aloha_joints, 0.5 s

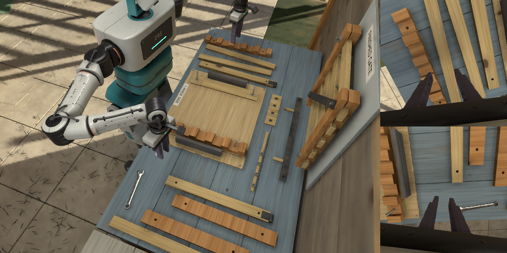R joints 90 71 -82 117 93 -97 45, 391 -329 129, 1 0 -100, 0 -100 0, 26. L joints 79 105 -76 120 94 -91 16, 288 487 114, 1 0 -100, 2 -100 0, 56. Torso joints 363. Base. Camera 761 -711 1023, -32 49 -81, 84 54 0
[1.375, 1.830, -1.326, 2.087, 1.641, -1.587, 0.280, 0.44, 1.566, 1.246, -1.432, 2.040, 1.627, -1.687, 0.794, 0.21, 0.363, 0.000, 0.000, 0.000]

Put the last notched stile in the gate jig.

[1.375, 1.830, -1.327, 2.087, 1.641, -1.587, 0.280, 0.44, 1.566, 1.248, -1.430, 2.042, 1.628, -1.687, 0.791, 0.21, 0.363, 0.008, 0.001, 0.197]
